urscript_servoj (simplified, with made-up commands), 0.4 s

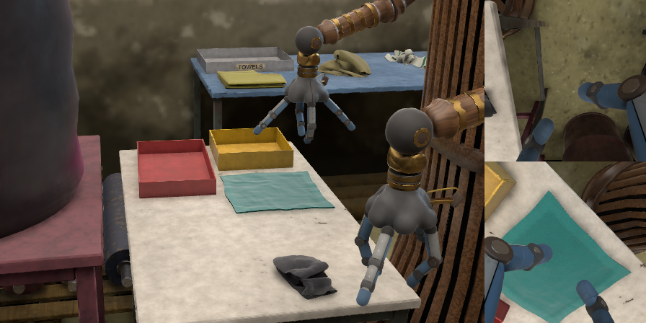R joints -38 -43 23 114 16 -74 -73, 246 -327 162, 0 0 -100, 2 100 0, 49, tips 0 -35 179, 146 0 157, 0 34 178, -146 0 157. L joints -38 -34 48 101 25 -77 -55, 304 495 157, 0 0 -100, -71 71 0, 49, tips 0 35 179, 146 0 157, 0 -34 179, -146 0 157. Torso joints 773. Base. Camera 815 1563 808, -18 -92 -35, -98 19 1
right: servoj([-0.6571, -0.7462, 0.3998, 1.9858, 0.2781, -1.2922, -1.2738])
right: rq_move(191)
right: set_thumb([0.000, -0.035, 0.179])
right: set_index([0.146, 0.000, 0.157])
right: set_middle([0.000, 0.034, 0.178])
right: set_ring([-0.146, 0.000, 0.157])
left: servoj([-0.6564, -0.5958, 0.8354, 1.7583, 0.4406, -1.3522, -0.9686])
left: rq_move(190)
left: set_thumb([0.000, 0.035, 0.179])
left: set_index([0.146, 0.000, 0.157])
left: set_middle([0.000, -0.034, 0.179])
left: set_ring([-0.146, 0.000, 0.157])
set_torso([0.773])
set_base([0.000, 0.000, 0.0000])

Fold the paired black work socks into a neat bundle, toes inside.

right: rq_move(190)
right: set_index([0.147, 0.000, 0.157])
right: set_middle([0.000, 0.035, 0.179])
right: set_ring([-0.146, 0.000, 0.158])
left: servoj([-0.6716, -0.5837, 0.7987, 1.7611, 0.4180, -1.3487, -0.9633])
left: set_index([0.145, 0.000, 0.158])
left: set_ring([-0.146, 0.000, 0.158])
set_base([0.000, 0.000, 0.0001])
